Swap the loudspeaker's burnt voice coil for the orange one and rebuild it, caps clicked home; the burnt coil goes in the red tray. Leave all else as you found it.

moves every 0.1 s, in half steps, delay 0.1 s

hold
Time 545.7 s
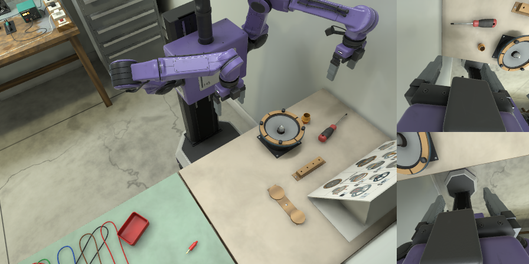C553 R511709429500600500414500450094e427650421 L617695448500600500414500450094e548639496

Le505496508
Le514490519
Le522486528
hold
hold
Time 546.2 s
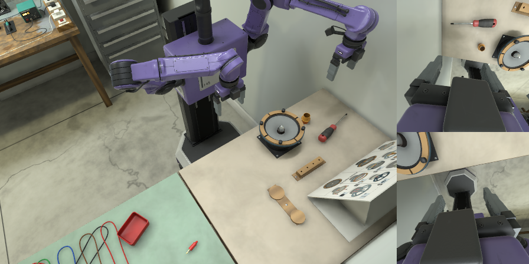C553 R511709429500600500414500450094e427650421 L617695448500600500414500450094e551637499

hold
hold
B500500499
B500500495
B500500487
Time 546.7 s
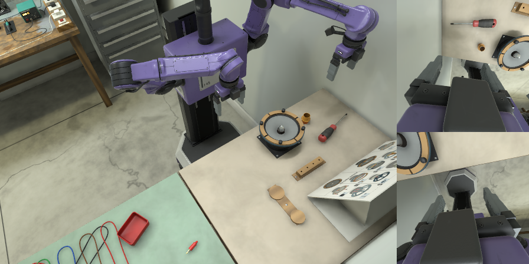C553 R511709428500600500413500450094e427650421 L617695447500600500413500450094e551637499

B500500478
B500500469
B500500462
R498500500 L498500498 B500500455
B500500449
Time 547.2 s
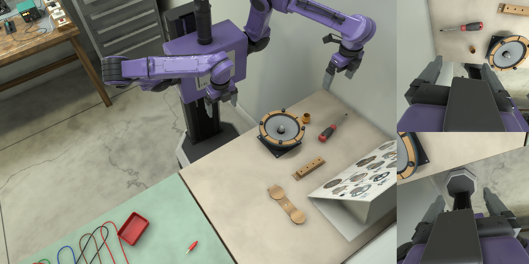C553 R500709426500600500408500461094e416650429 L608695432500600500408500461094e548637492

B500500442
R498500500 B500500436
L498498500 B500500431
L498498500 B500500427
B500500424
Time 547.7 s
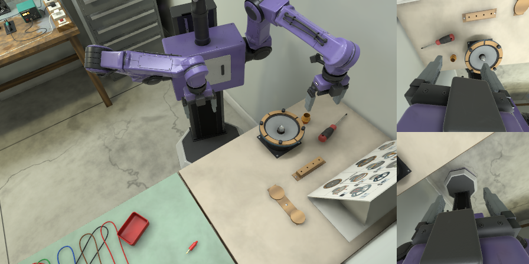C553 R478709425500600500401500485094e397650448 L583695405500600500401500485094e541637477

B500500421
L498500500 B500500419
B500500417
B500500417
B500500417
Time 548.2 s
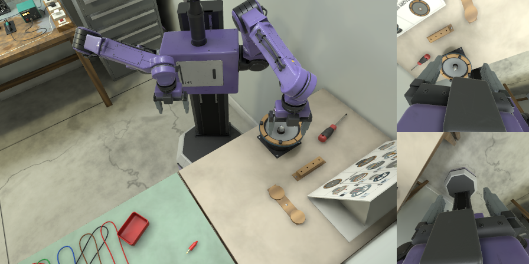C553 R451709432500600500401500515094e381650479 L545695380500600500401500515094e527637462

B500500419
R500498502 B500500421
B500500424
B500500428
R500500500 B500500432
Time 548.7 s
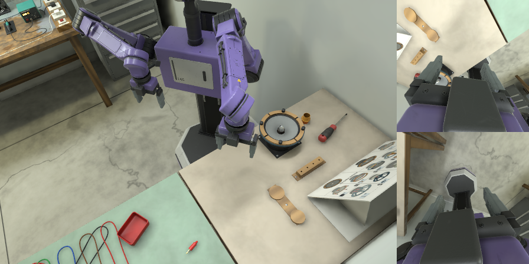C553 R428709446500600500410500543094e375650511 L504695369500600500410500543094e510637452

L502500500 B500500438
B500500444
B500500450
B500500456
L502500500 B500500464
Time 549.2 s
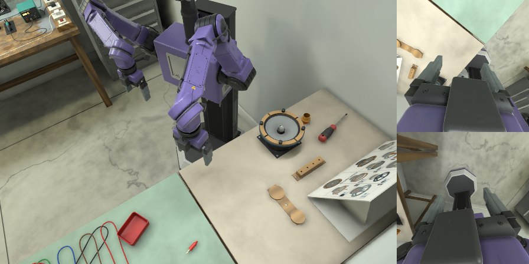C553 R416709459500600500421500561094e377650534 L473695368500600500421500561094e497637449

R502500498 B500500472
L504500500 B500500481
B500500489
L504500498 B502500496
B510500499
